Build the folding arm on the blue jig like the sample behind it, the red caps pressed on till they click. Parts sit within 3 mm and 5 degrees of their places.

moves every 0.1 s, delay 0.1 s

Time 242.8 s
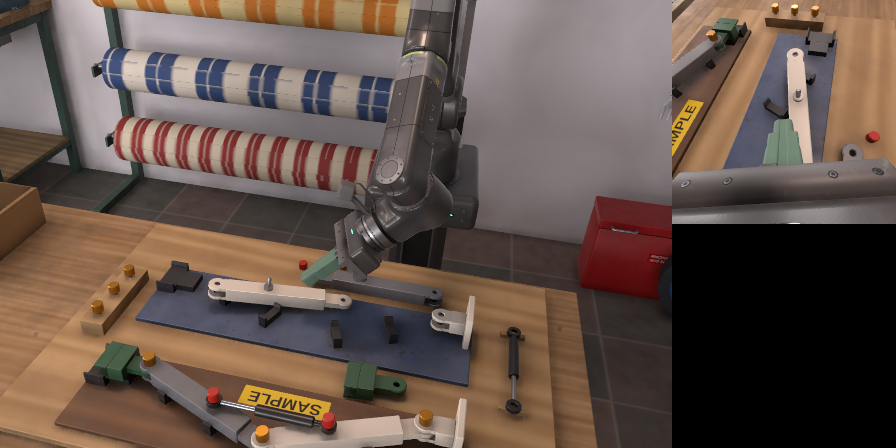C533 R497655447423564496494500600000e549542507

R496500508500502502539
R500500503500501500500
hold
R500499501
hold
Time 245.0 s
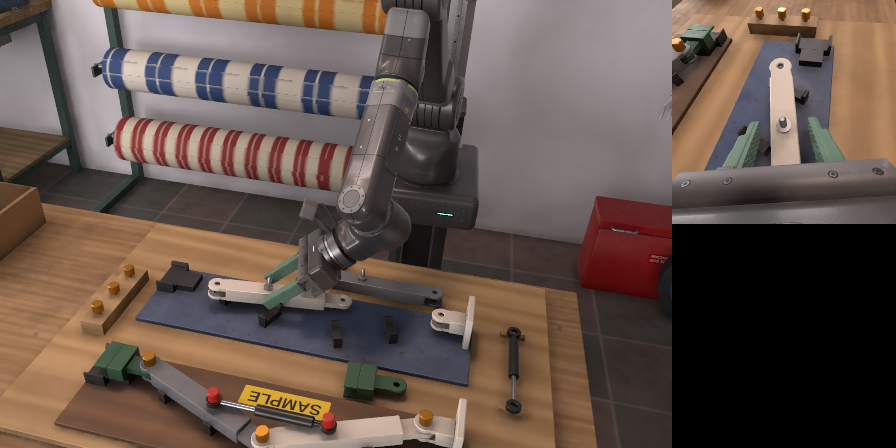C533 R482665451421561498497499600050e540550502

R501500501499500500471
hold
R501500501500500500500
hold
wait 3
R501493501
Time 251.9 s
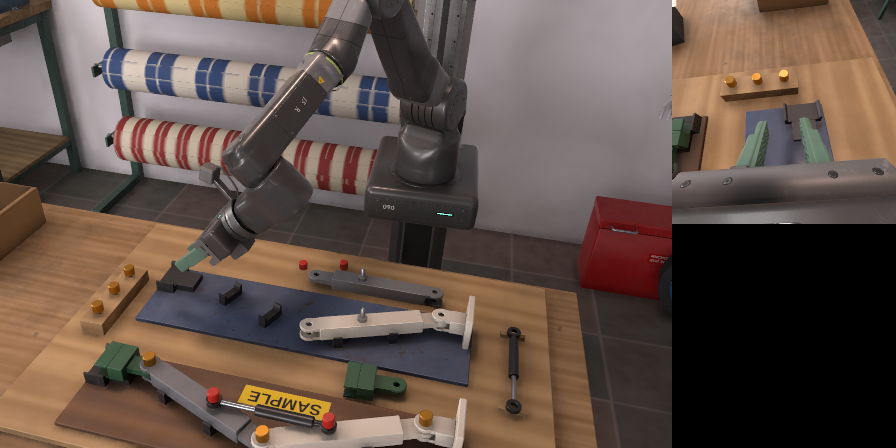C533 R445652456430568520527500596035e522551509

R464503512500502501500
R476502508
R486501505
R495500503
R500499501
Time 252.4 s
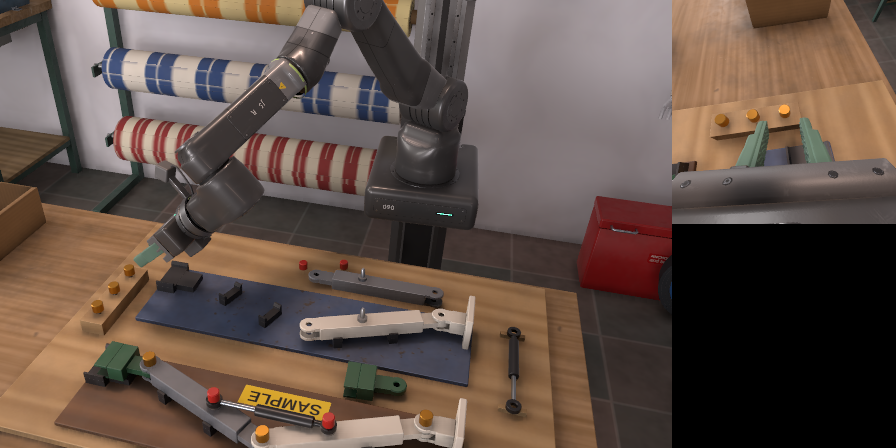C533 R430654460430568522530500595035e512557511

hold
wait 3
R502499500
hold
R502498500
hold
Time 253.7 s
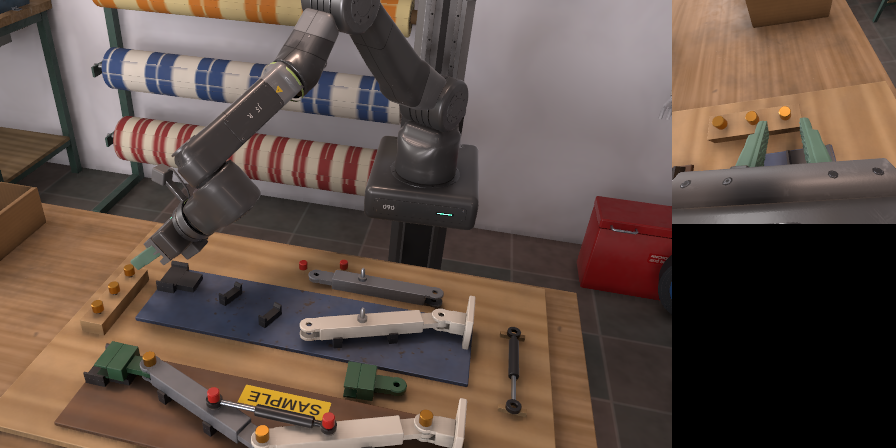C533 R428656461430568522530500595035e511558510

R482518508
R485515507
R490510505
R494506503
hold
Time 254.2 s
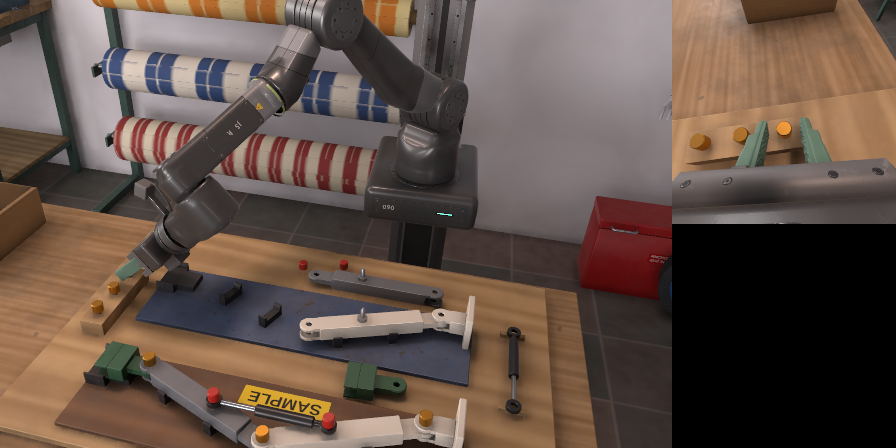C533 R419665464430568522530500595035e504564510

R500500501
R501498501500501500464
hold
hold
hold
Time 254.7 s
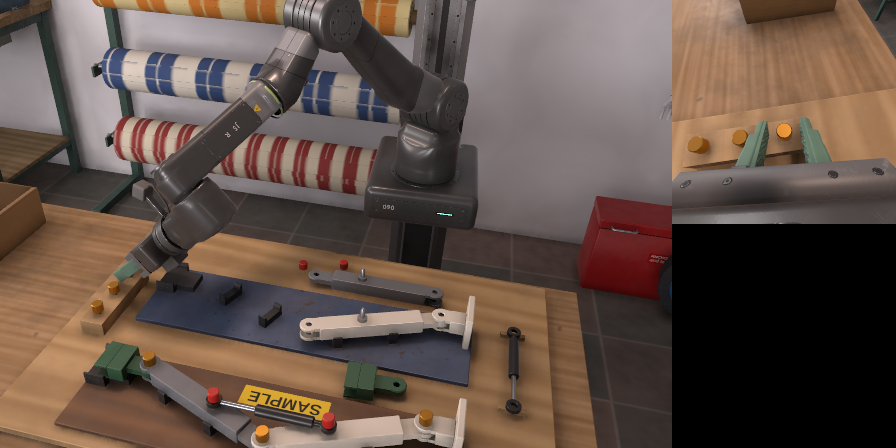C533 R419665464430568523531500595025e504565510

hold
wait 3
R501491501
R502482501
R505472500
R512468498500499500500
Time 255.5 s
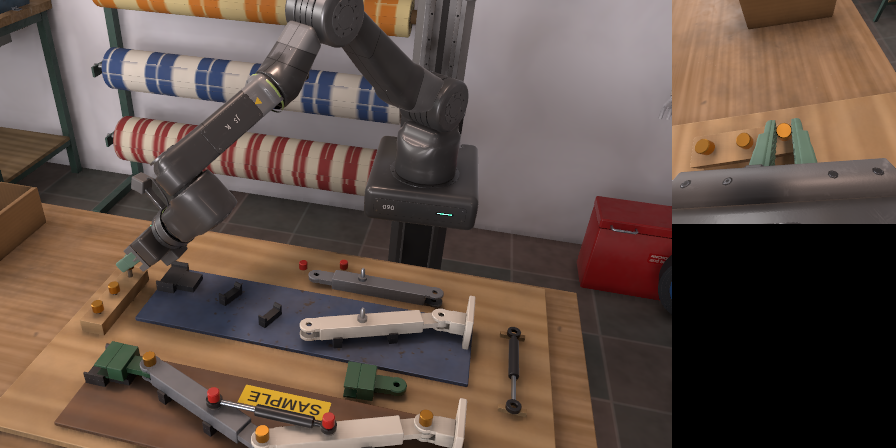C533 R419660464430568523531500595017e504563511

R527475495500498500500
R542486492500496500500
R554494489500494500500
R561496488500491500500
R564497487500488500500
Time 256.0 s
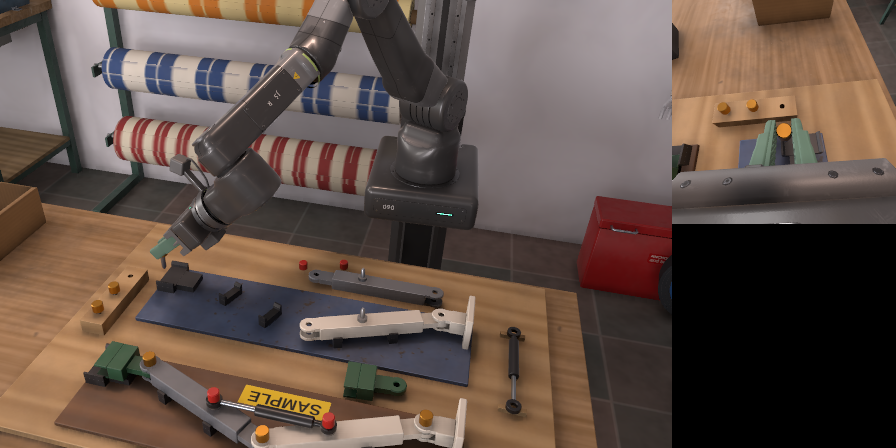C533 R439652460429568517523500597017e516552513

R565497486500487500500
R565497486500486500500
R565497486500485500500
R565497486500485499500
R565498486500485499500
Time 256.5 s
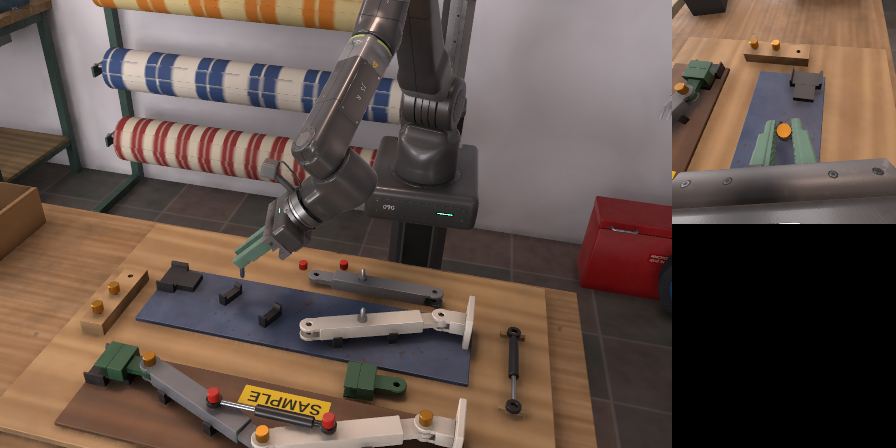C533 R474650453426567498497500600017e535541514

R565498486500485500500
R565497485500485500500
R565497486500485500500
R565498486500485499500
R565498486500486499500
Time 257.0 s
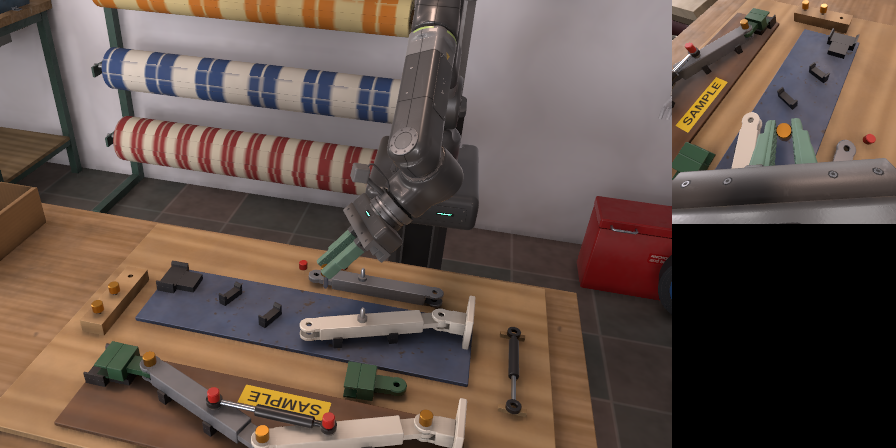C533 R509649445430568477469500595017e553535517

R565497486500487500500
R564498487500489500500
R561498488500492500500
R552501490500495500500
R542504492500497499500
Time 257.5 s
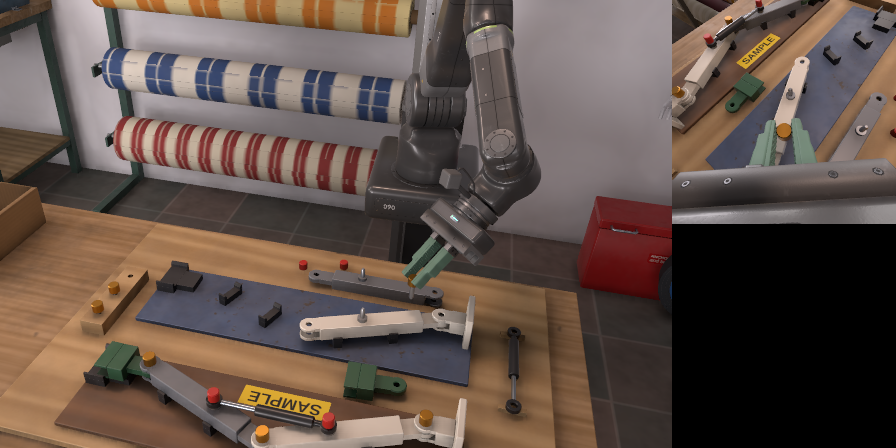C533 R543648439436568464451500587017e568534517

R526508496
R512508498
R503506500
hold
hold
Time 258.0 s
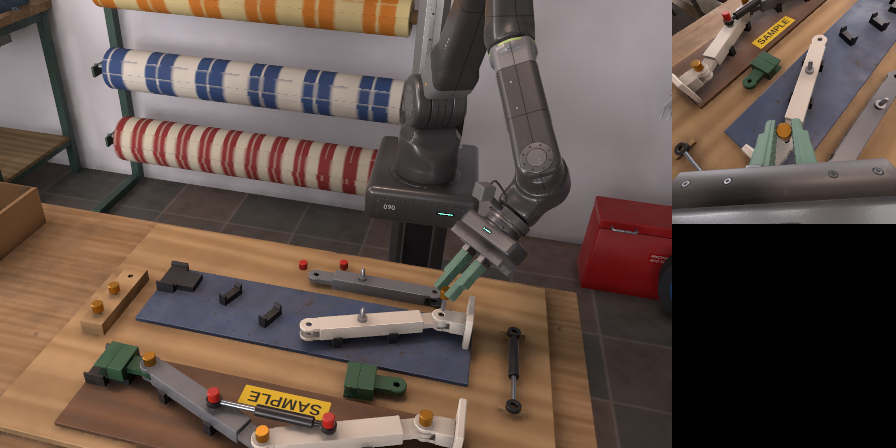C533 R553652437437568463450500586017e574537514

hold
hold
hold
R499499502
R498499502
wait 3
R499500501
R499503500499499500500
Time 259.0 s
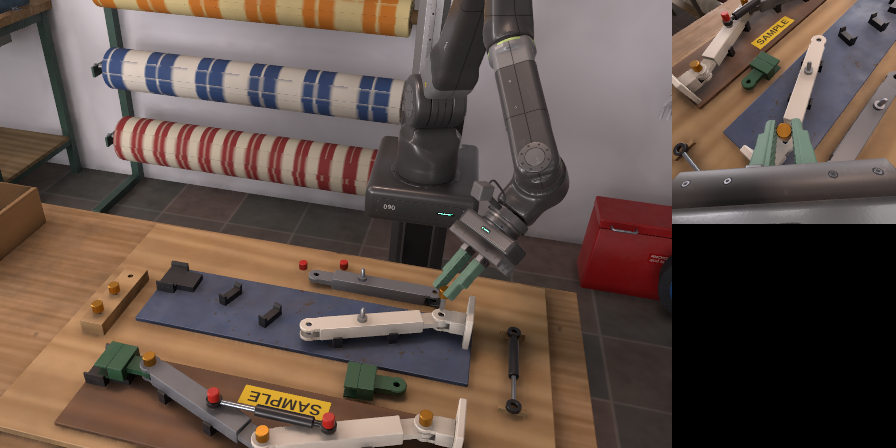C533 R553652437437568463450500586017e574537514

R499505500
R500505501
R500505501
R500505501
R500505501
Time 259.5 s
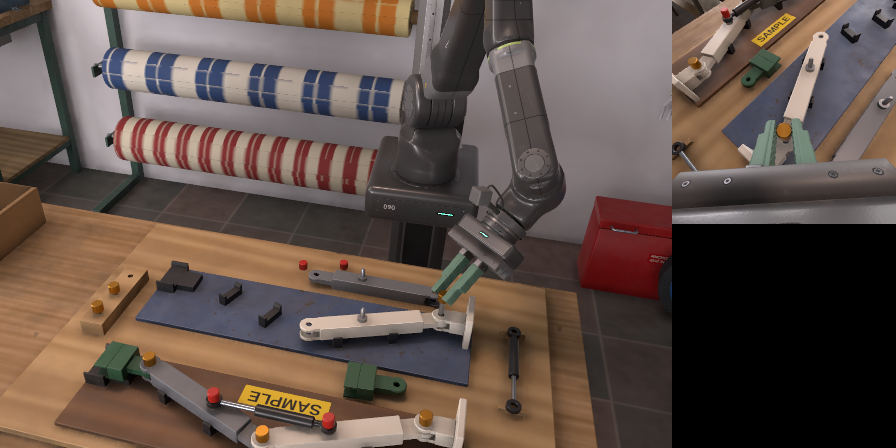C533 R553655437437568462449501586017e574538512

R499505501
R499505501
R499505501
R499505501
R499505501
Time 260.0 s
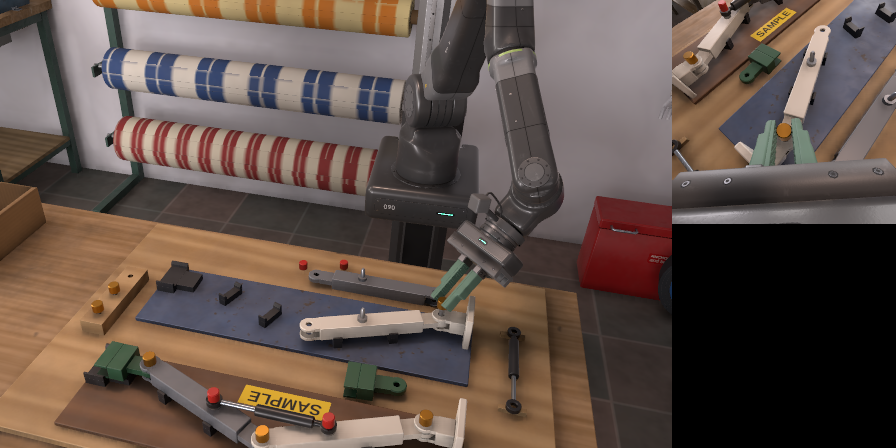C533 R553658437437568462449501586017e575539510

R499505501
R499505501
R499505501
R499504501
R499502501
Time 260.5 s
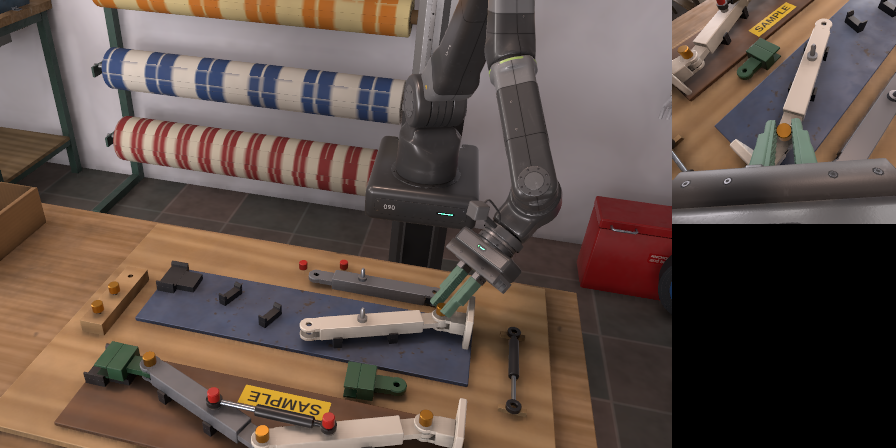C533 R553661437437568462449501586016e575541508

hold
hold
R499500501500500501513
hold
hold
hold
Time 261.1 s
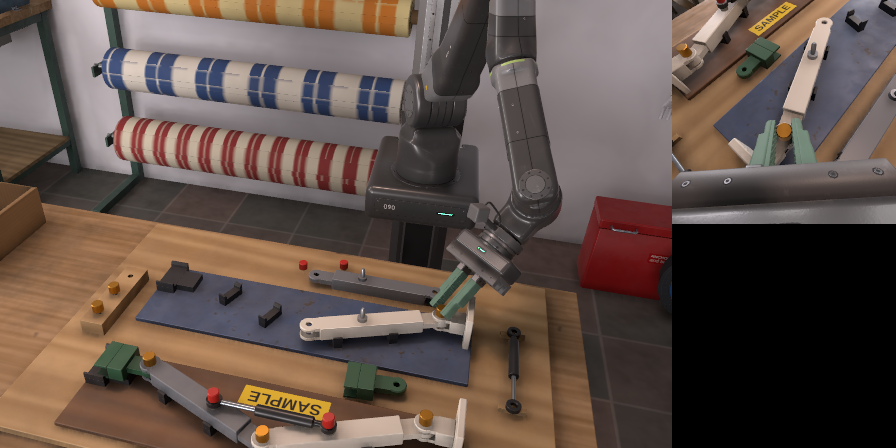C533 R553661437437568462449500586023e576542507

hold
hold
R502493502
R503486504
R503480507500502499500
R500478510500505499524
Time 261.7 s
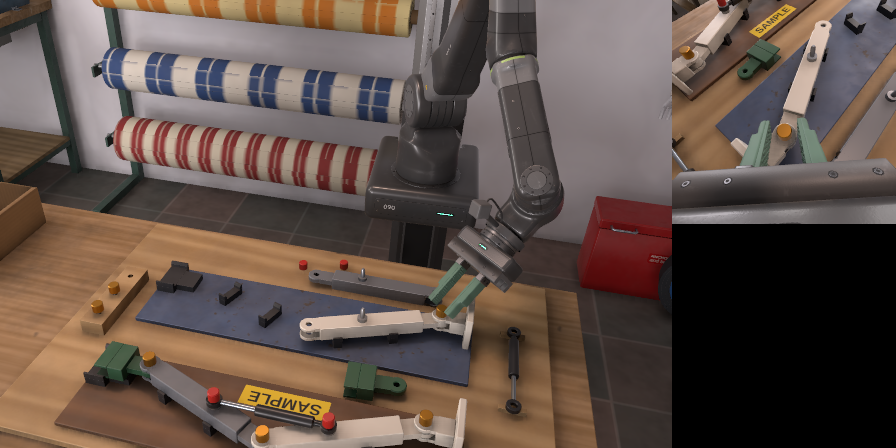C533 R553659437437567462449500586029e576540509

R493485515500511499500
R485494521501517499500
R481498526501524498500
R480500531501530497500
R481504532500531497500
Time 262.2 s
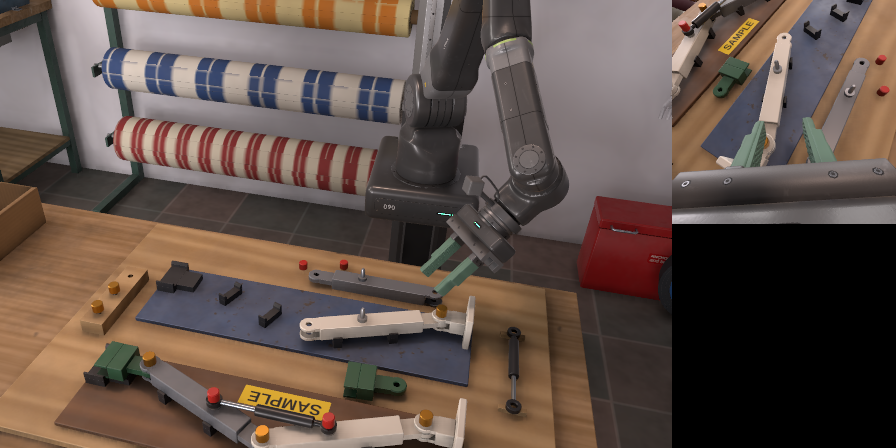C533 R549653446431569480472500596052e573537513

R483509529500529497500
R486512524500524498500
R489514519500518498500
R493512514500510499500
R495509510500504500500
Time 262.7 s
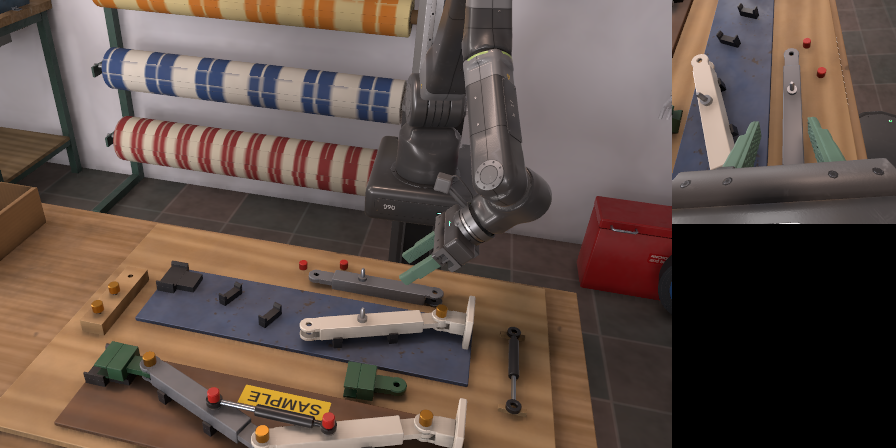C533 R540658459433573513520501598053e567540508

hold
R499501502
hold
hold
R496503502
R492508503
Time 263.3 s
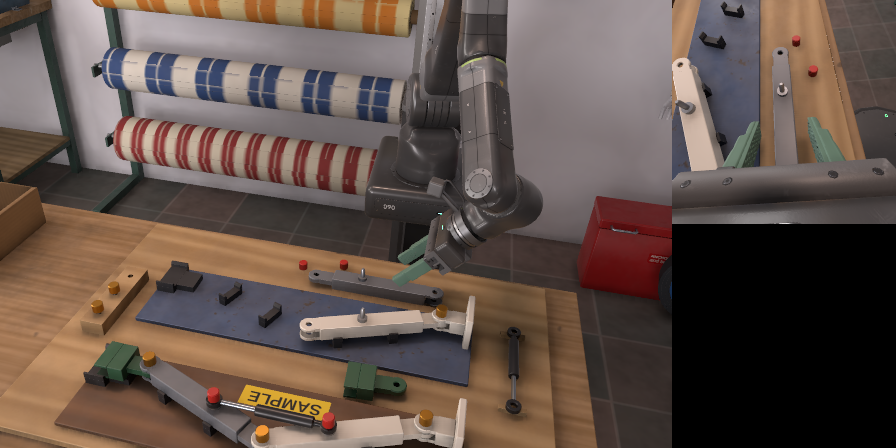C533 R539661462433573515523500597053e566541507

R486515504500501500500
R482519505
R482519505
R485516505
R489512504
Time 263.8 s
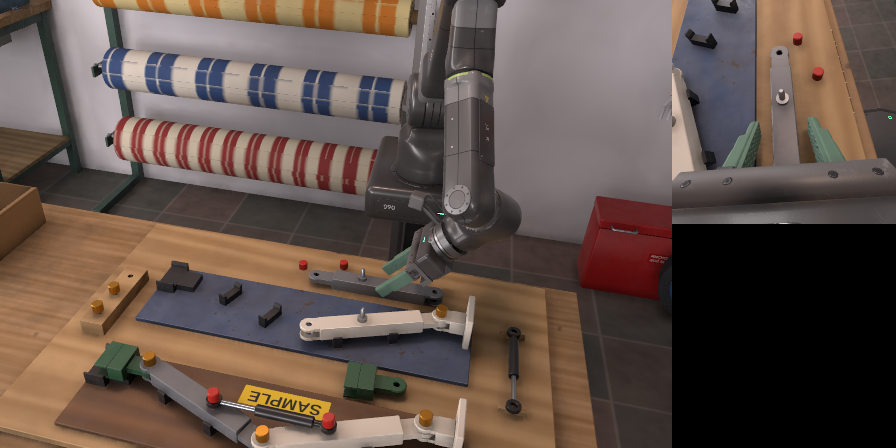C533 R531669463433573516524500597053e562545502

R493507503
R497503502
hold
hold
R500499501500500499460
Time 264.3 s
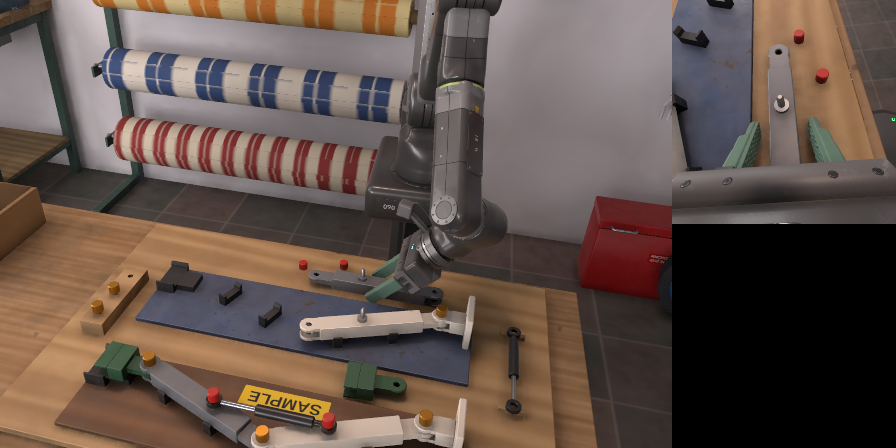C533 R528672464433573516524500597053e560547500

R500499501500500499460
R500499501500500500460
hold
hold
R500500500500500500465
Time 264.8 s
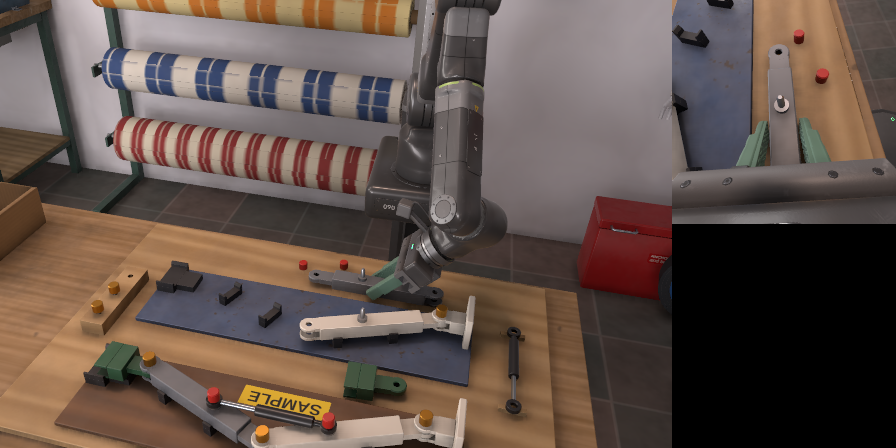C533 R528672464434573516524500597030e560547500

hold
hold
R500500501
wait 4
R500493501499500500500
R499484500498498500500
R494474498495492500500
R488468496492485500500
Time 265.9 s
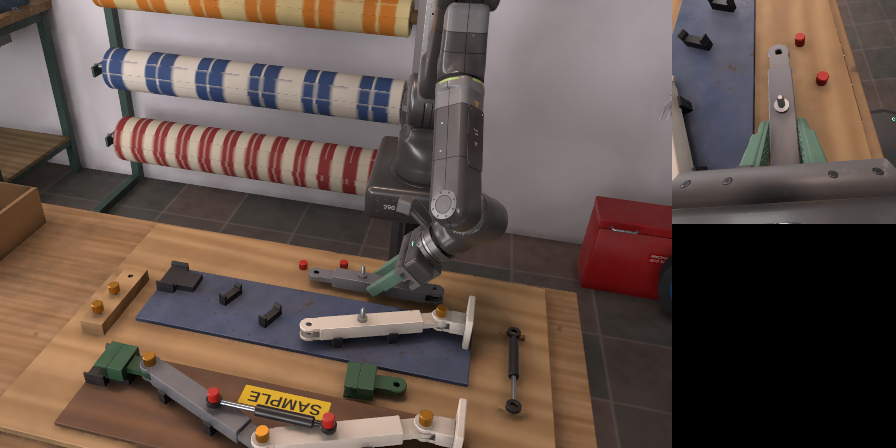C533 R528670464434573515523501597030e560545503

R480472494491477500500
R475480492492471500500
R474489491494467500500
R476494492496466500500
R478497492498466500500
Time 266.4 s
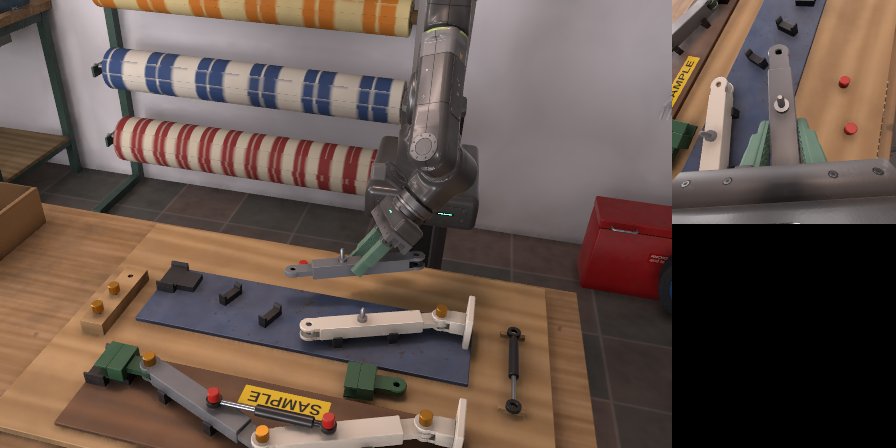C533 R517658459437574475479515597030e556532521

R478497493498466500500
R478497493498466501500
R478497495498466501500
R479497495497467501500
R480497496497468502500
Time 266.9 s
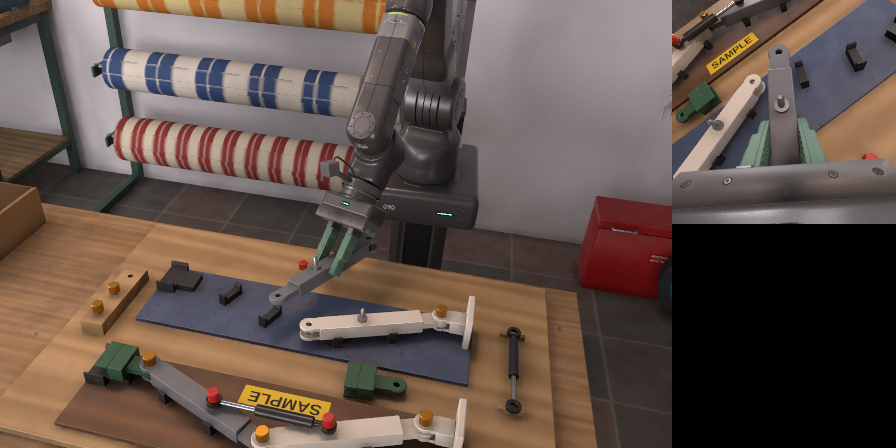C533 R506657455465572440425518564030e543530529

R482497496497468503500
R482497496497467503500
R482496497497467503500
R483497498497467504500
R485497499497466505500
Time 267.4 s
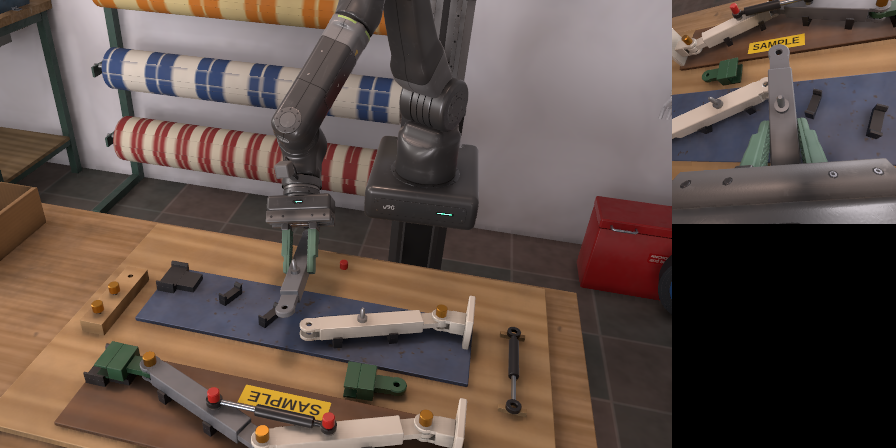C533 R495656452505568427402516508030e527535530

R485498500498466504500
R485498501499467504500
R484498502499467505500
R482498501500468506500
R478498501501470506500
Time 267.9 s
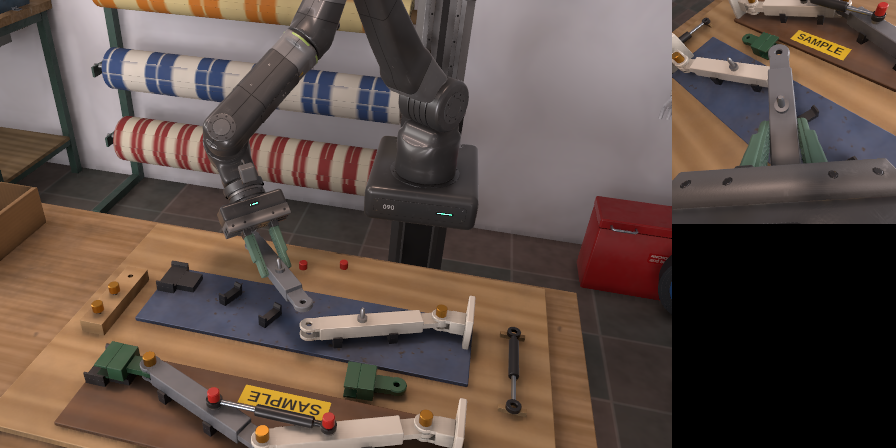C533 R486656452543568440416507447030e513546524

R475498501501476505500
R474498500500483505500
R479498500499491504500
R485498499
R493498500499500501500
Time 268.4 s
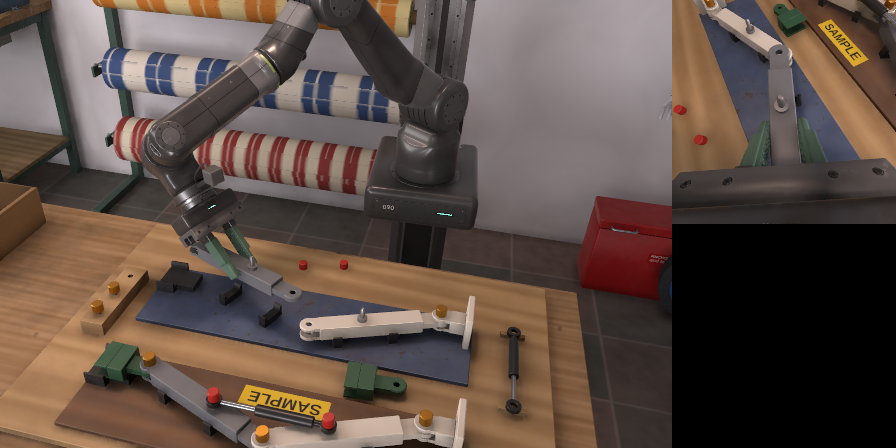C533 R472655452556573461442501419030e504557517

R498498500
hold
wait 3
R502499501
R503499500
R503498500
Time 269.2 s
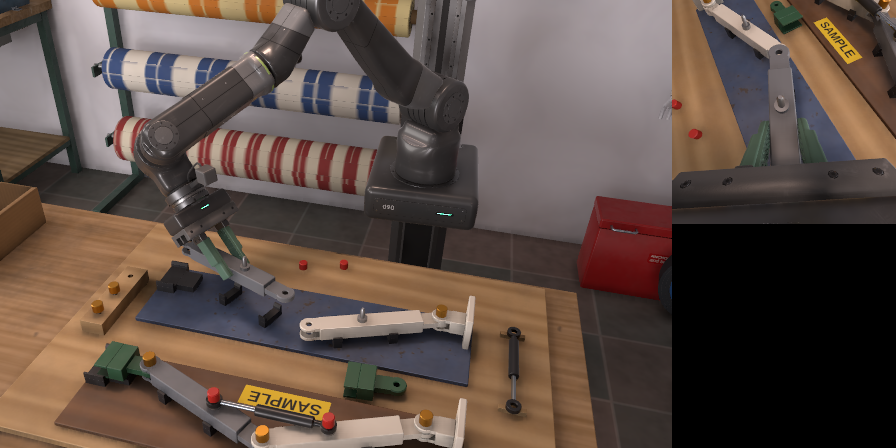C533 R470655451556573460442500419030e503558517

hold
hold
R502504501
R503511500
R504520499
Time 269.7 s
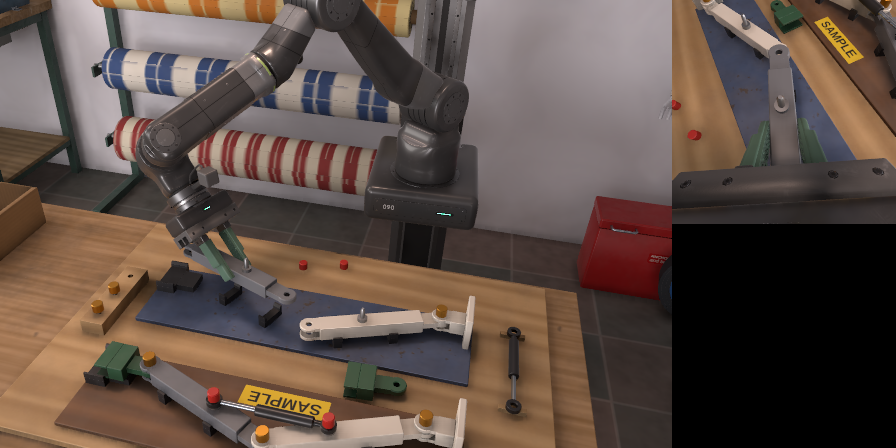C533 R471657451556573460442500419030e503559517

R504524498
R505520498
R506513497
R509505495
R512500493
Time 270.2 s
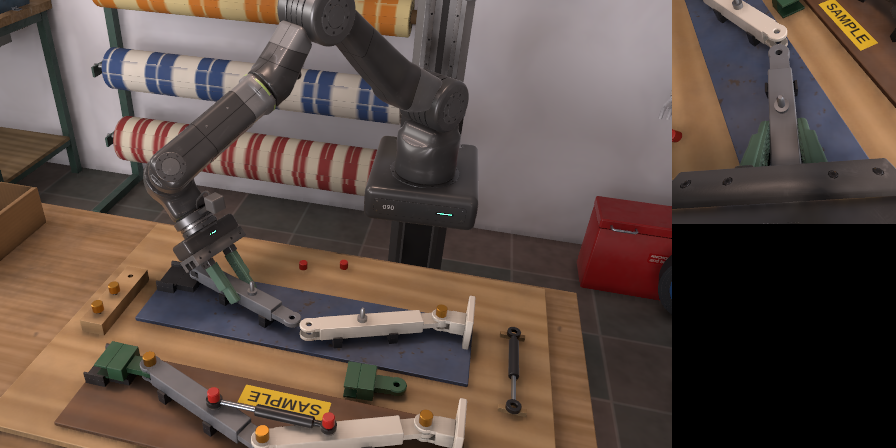C533 R473667449556573460442500419030e501564514

R513498492
R512498492
R511498494
R509498495
hold
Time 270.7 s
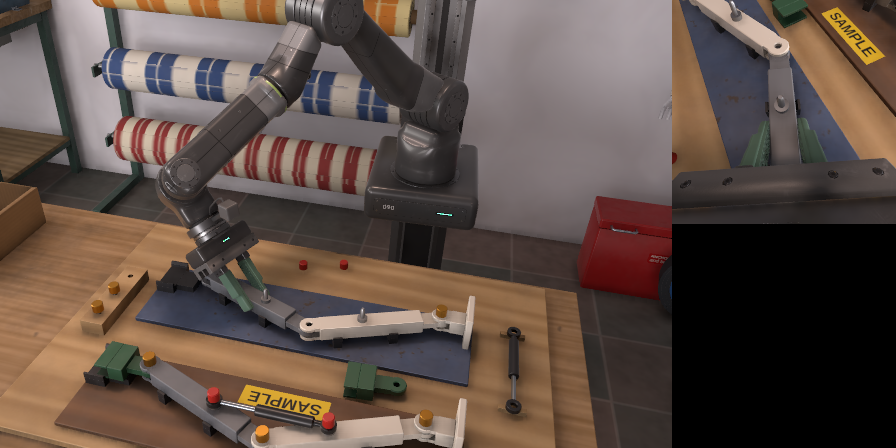C533 R479667445556573460442500419030e504563511

R502499500
R501499501
hold
R501499501500500500512
hold
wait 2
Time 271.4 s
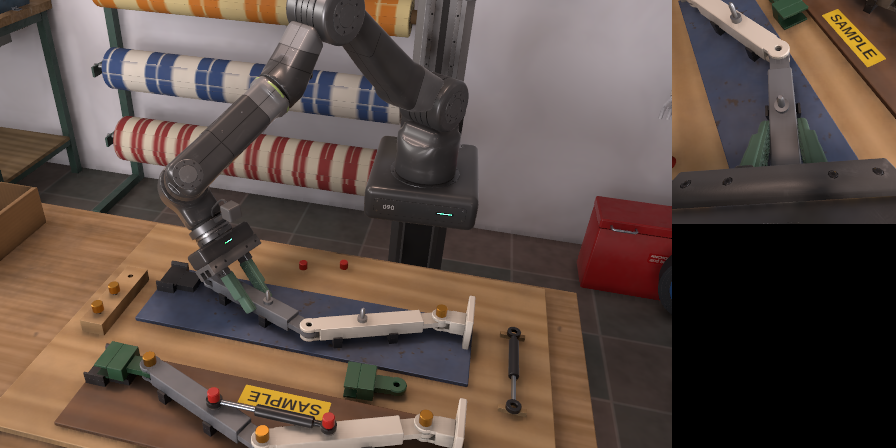C533 R480667445556573460442500419036e505562511

hold
hold
R500492502
R497483503500500500494
R492471506500504500500
R485464507500510500500
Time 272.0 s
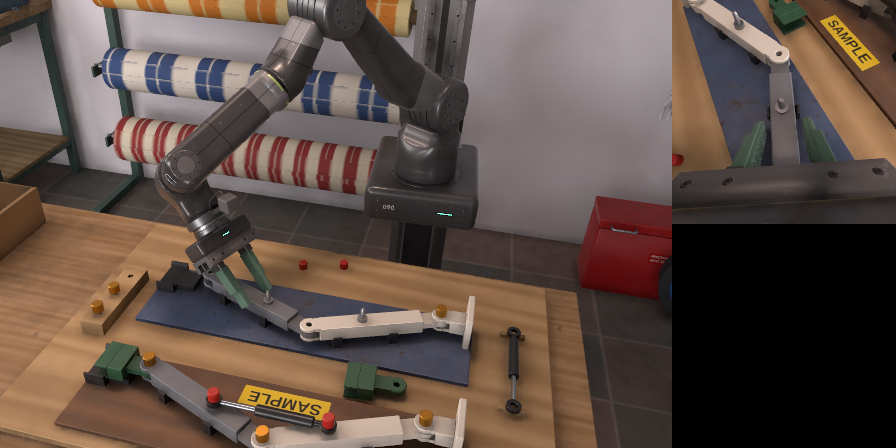C533 R479663446555573460441500419042e505561512

R476468508499518499500
R469480508499525499500
R463490508498530499500
R461494509498533499500
R460497510498534499500
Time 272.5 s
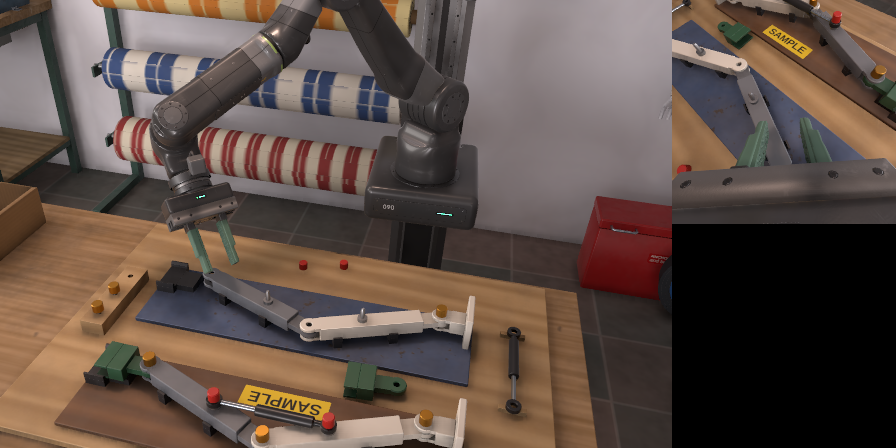C533 R462651449535571439413500450036e506552523

R460498511498534500500
R460499512498535500500
R460500513498535500500
R460502513498533501500
R461503514498530501500
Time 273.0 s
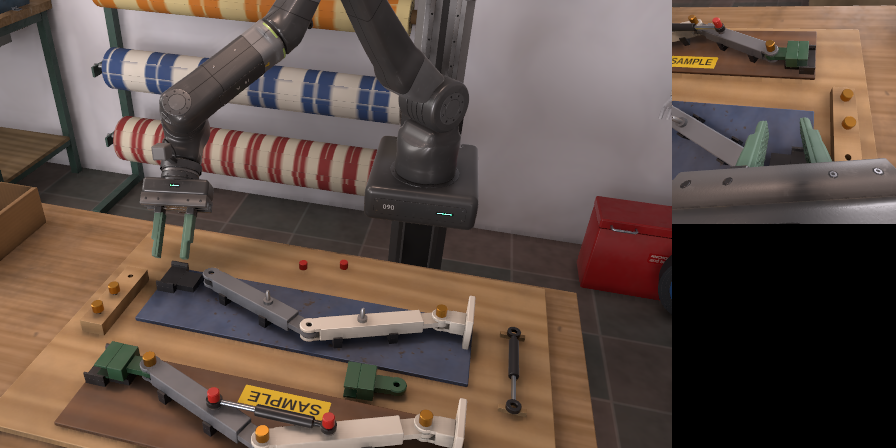C533 R440651455492569428401501512036e506547530

R464505513498523501500
R469505512499515501500
R477505509500508501500
R486502506
R494501503500501500500
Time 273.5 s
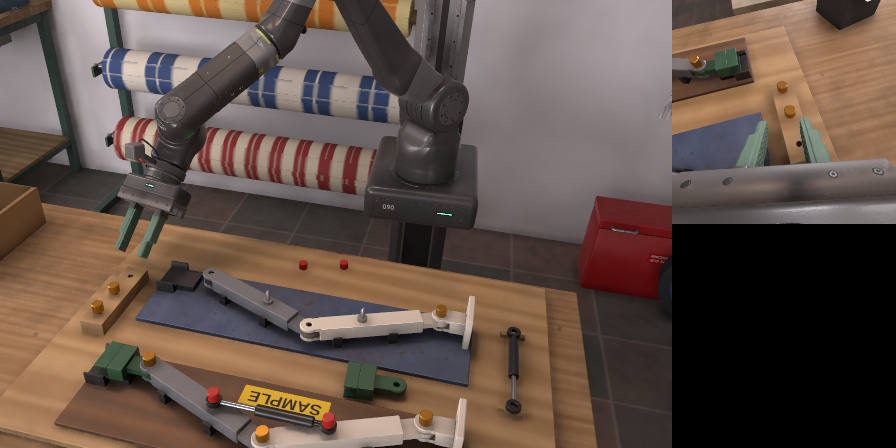C533 R423654460469567432409500542036e503549531

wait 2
R502499501
hold
R499502498
R497506493
R495513487500500501500
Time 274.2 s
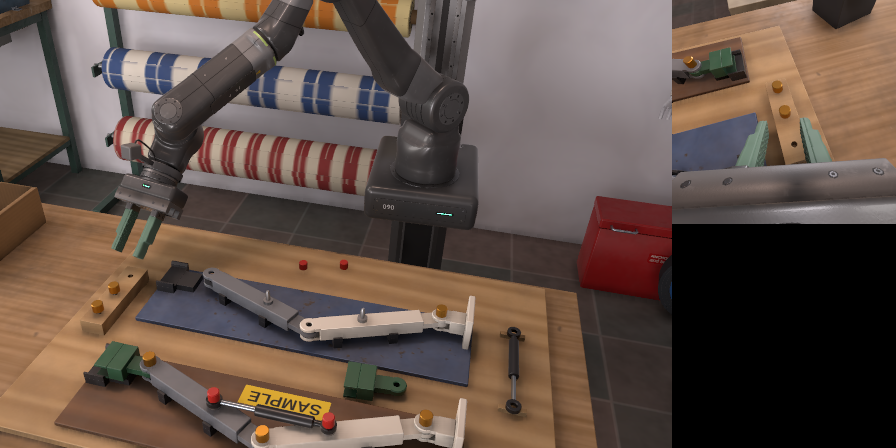C533 R422655460469567433409501542036e502550530

R493518483
R492518482
R494515485
R496510490
R498505495
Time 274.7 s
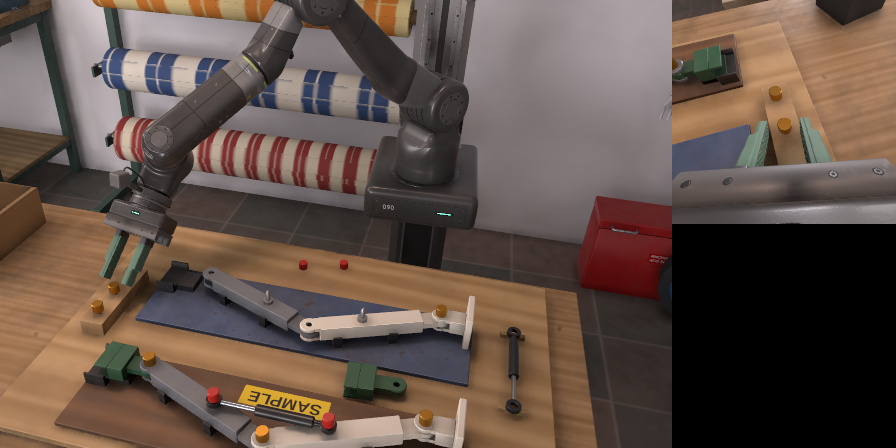C533 R418664451469567433409500542036e497559524

R499501498
hold
hold
R502499501500500500464
hold
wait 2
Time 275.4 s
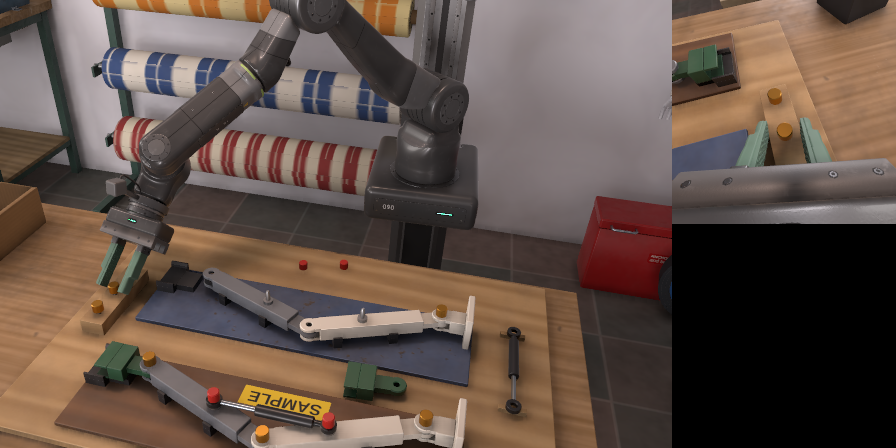C533 R417665450468567433409500542036e496561522

hold
hold
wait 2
R501491501
R501482500
R505472499499500501500
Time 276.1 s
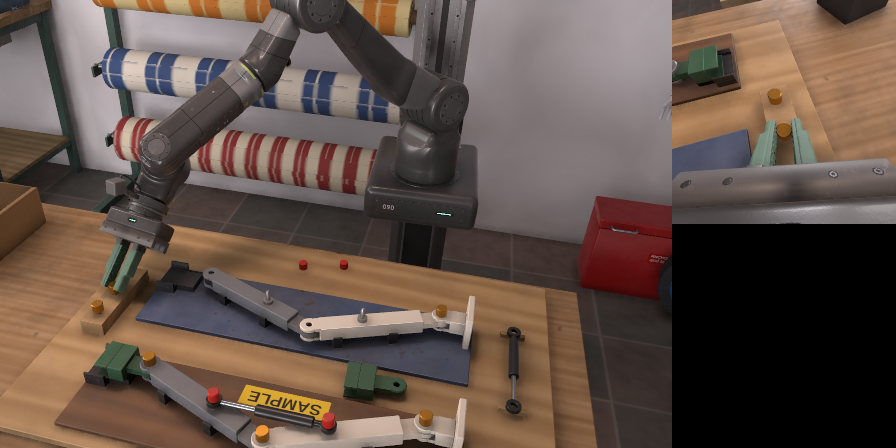C533 R417664450468567433409500542016e497560522

R511468497498501502500
R524473493496503502500
R538484488494506501500
R549491485493513500500
R554494484492519500500
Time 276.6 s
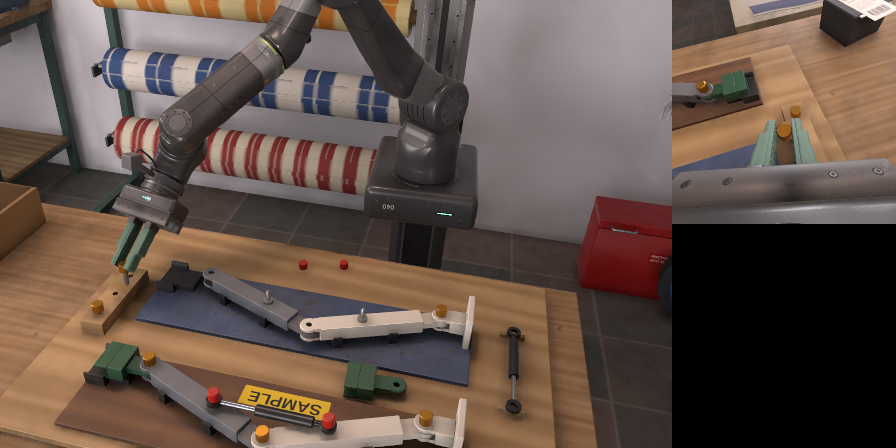C533 R427652447464562431412501547016e506550524

R549495487493518501500
R539498491496515501500
R533498492497514501500
R537496490496516502500
R548495488496521502500
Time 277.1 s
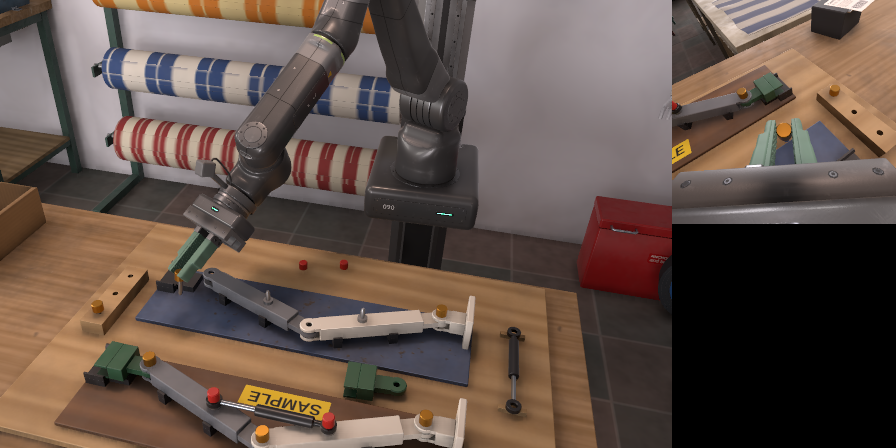C533 R450650440443555439430506571016e523543519

R555496487498525501500
R557498488502528498500
R556499489505526494500
R556500490506521490500
R552501490506515490500
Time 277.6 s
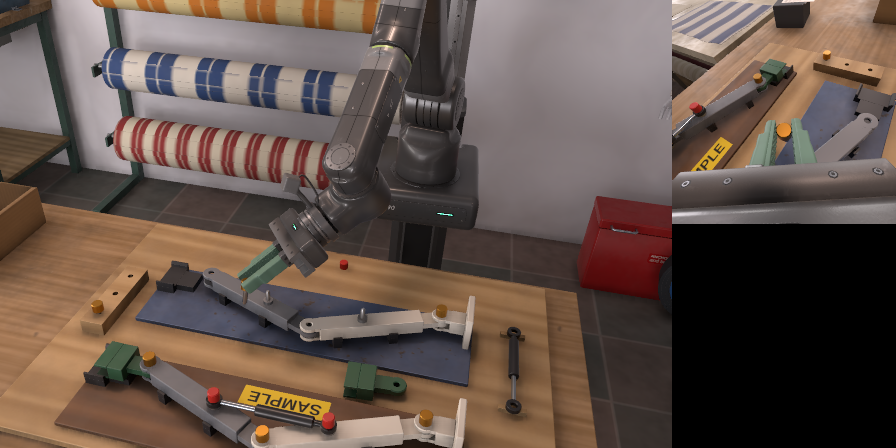C533 R478648434422556470468506595016e541542510

R545503489505507492500
R533506490504501495500
R518508495
R507507498501499499500
R502504500
